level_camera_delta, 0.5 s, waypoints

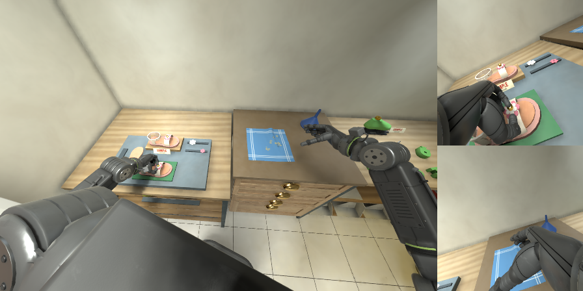R 313 385 361, -75 55 37, 46 5 88, 81, tips 13 -10 103, 18 89 104, 3 90 105, -11 90 102, -24 88 86. L -280 584 343, 28 96 3, 8 1 -100, 7, tips 14 -25 91, 15 -53 90, 6 -37 62, -8 -34 56, -18 -33 50. Base. Camera 666, 0 78 63, 100 0 0

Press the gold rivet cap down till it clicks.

R500500500 L500507499499500500501t500500500i499498504m500500500r500500500l499500500 B500500500
